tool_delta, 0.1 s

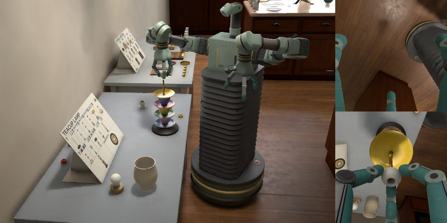R -41 625 1612, 0 100 0, 93 0 -38, 29, tips 0 -22 146, 20 11 146, -19 11 146. L 336 633 1404, 0 100 0, -82 0 57, 142, tips 0 82 147, 71 -41 147, -71 -41 147. Base. Camera 1704, -1 47 89, 100 3 0

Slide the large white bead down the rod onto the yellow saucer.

R501499513500500500485t500507497i490495496m510495495 L500500500500500500500 B500500500
